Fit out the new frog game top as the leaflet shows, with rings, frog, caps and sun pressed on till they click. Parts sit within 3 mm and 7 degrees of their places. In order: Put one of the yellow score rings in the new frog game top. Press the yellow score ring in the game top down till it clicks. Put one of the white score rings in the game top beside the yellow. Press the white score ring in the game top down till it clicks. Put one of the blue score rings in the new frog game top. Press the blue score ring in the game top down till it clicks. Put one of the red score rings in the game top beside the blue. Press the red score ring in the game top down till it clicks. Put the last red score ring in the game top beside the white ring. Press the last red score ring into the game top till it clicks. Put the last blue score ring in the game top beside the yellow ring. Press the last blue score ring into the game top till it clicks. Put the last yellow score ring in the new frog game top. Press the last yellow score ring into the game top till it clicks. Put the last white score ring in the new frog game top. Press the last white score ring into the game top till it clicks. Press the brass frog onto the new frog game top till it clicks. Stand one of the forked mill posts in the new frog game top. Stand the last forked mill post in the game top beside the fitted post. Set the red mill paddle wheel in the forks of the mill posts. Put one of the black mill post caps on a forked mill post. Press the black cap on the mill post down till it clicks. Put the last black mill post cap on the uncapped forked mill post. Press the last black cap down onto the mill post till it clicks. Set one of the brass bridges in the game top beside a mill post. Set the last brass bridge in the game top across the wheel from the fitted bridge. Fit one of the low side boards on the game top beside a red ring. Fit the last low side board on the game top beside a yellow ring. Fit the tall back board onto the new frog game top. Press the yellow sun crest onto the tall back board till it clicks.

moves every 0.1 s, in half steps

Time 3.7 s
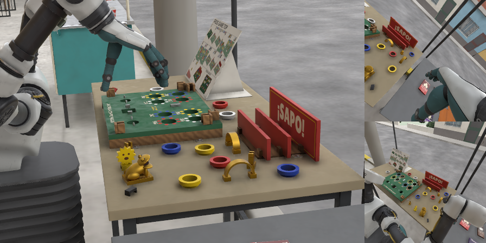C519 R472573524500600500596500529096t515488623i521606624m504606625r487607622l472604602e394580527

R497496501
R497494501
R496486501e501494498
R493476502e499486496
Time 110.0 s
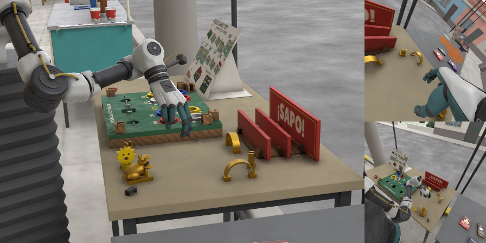C519 R490628606500600501554500416069t515505624i524589626m507589625r490540566l478539560e410589586

B496479448
B497483457
B498488468
B499493481
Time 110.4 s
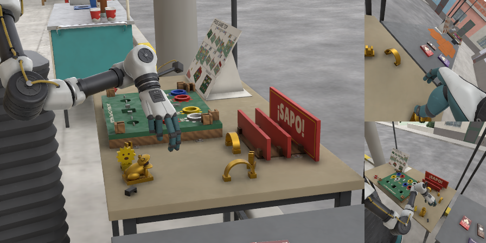C519 R484628584500600501544500410069t515505624i524589626m507589625r490540566l478539560e401589572

B500497493
hold
hold
hold
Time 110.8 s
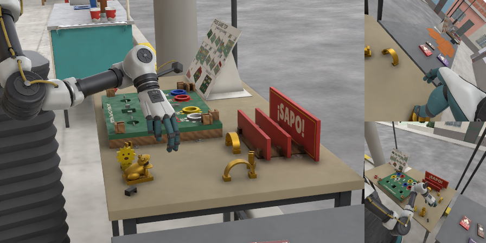C519 R484628584500600500544500410069t515505624i524589626m507589625r490540566l478539560e400589571

hold
hold
hold
hold
hold
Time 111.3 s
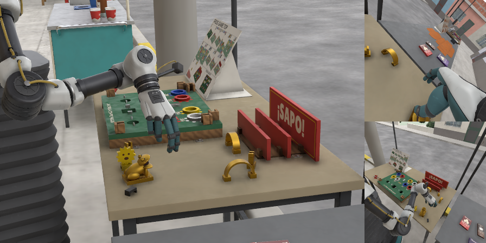C519 R484628583500600500544500410069t515505624i524589626m507589625r490540566l478539560e400589571

R478496505500502500500
R454494507500506500500
R426492510500508500500
R414490512500510500500
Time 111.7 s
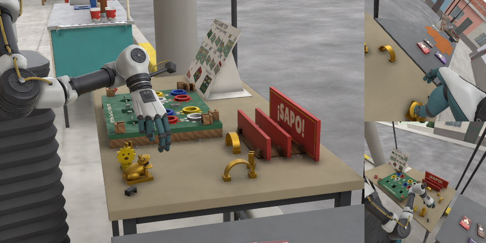C519 R477627584501600500541500409069t515505624i524589626m507589625r490540566l478539560e397585566

R422494512500510502500
R444500509500508502500
R470510507
R490516504
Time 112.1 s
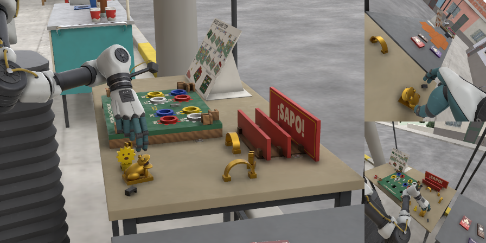C519 R465627585500600500536500407069t515505624i524589626m507589625r490540566l478539560e392579559

R500514504
R502508504
R500502504
hold
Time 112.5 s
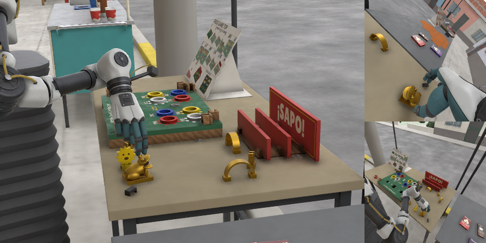C519 R465630586500600500536500407069t515505624i524589626m507589625r490540566l478539560e390583562

hold
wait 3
R502500504
hold
hold
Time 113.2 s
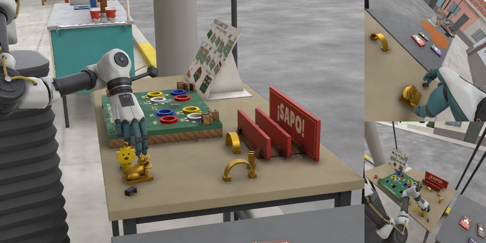C519 R465630586500600500536500407069t515505624i524589626m507589625r490540566l478539560e390584562

hold
R500516506498498500500
R500538508498494500500
R498554508
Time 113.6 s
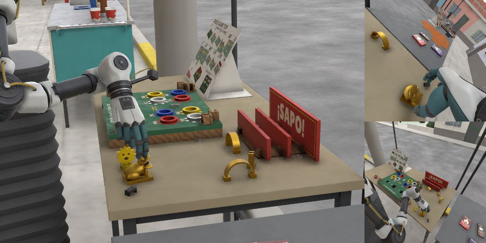C519 R465633586500600500538500407069t515505624i524589626m507589625r490540566l478539560e387589567

R500554504
R500556502
R500556502t500501500
R500550502t500507500i500498500m500497500r500500499l500500499
